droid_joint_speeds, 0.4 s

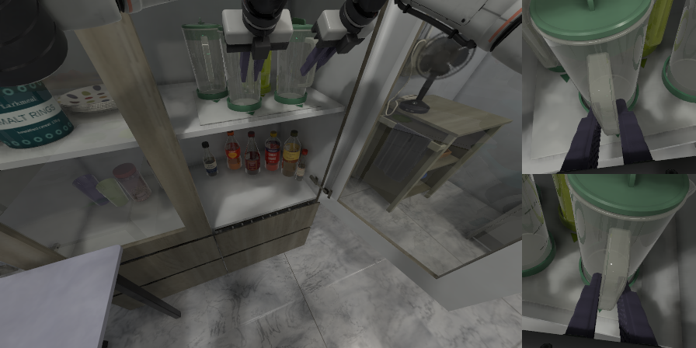R joints 111 20 -92 46 -82 63 3, 757 -144 1222, 64 29 -71, 41 -91 0, 20. L joints 122 -3 -107 50 -95 78 68, 691 34 1222, 68 18 -71, 27 -96 1, 20. Torso joints 377. Base. Head 0 43. Camera 153 0 1351, 73 0 -68, 0 -100 0

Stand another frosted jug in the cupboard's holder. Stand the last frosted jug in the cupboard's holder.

[-0.01, 0.00, 0.00, -0.01, 0.00, 0.00, -0.01, 0.56, -0.01, 0.00, 0.00, -0.01, 0.00, 0.00, 0.00, 0.56, 0.000, 0.000, 0.000, 0.000, 0.00, 0.00]
